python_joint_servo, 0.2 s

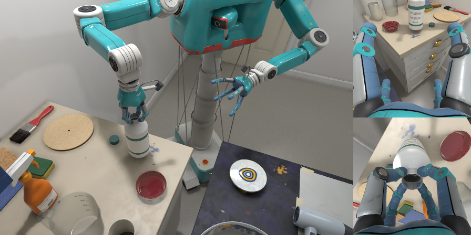R joints 34 88 -30 94 -89 92 -115, 406 -537 207, 1 0 -100, 64 -77 0, 27, tips 0 -20 123, 20 0 122, 0 20 123, -20 0 123. L joints 60 19 -78 93 -128 10 -36, 386 -181 154, 11 -96 -27, -68 -27 68, 126, tips 0 73 123, 73 0 123, 0 -73 123, -73 0 123. Torso joints 582. Camera 953 -634 760, -64 29 -72, 40 92 2
right.servo_j([0.590, 1.532, -0.517, 1.644, -1.554, 1.605, -2.006])
right.gripper.move(0.027)
right.move_thumb(0.000, -0.020, 0.123)
right.move_index(0.020, 0.000, 0.122)
right.move_middle(0.000, 0.020, 0.123)
right.move_ring(-0.020, 0.000, 0.123)
left.servo_j([1.043, 0.325, -1.359, 1.617, -2.231, 0.174, -0.622])
left.gripper.move(0.126)
left.move_thumb(0.000, 0.073, 0.123)
left.move_index(0.073, 0.000, 0.123)
left.move_middle(0.000, -0.073, 0.123)
left.move_ring(-0.073, 0.000, 0.123)
torso.move(0.582)

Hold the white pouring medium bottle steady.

right.servo_j([0.640, 1.495, -0.526, 1.775, -1.558, 1.646, -1.841])
right.gripper.move(0.012)
right.move_thumb(0.000, 0.003, 0.109)
right.move_index(-0.010, 0.000, 0.104)
right.move_middle(0.000, -0.011, 0.102)
right.move_ring(0.010, 0.000, 0.103)
left.servo_j([1.042, 0.326, -1.359, 1.618, -2.232, 0.174, -0.622])
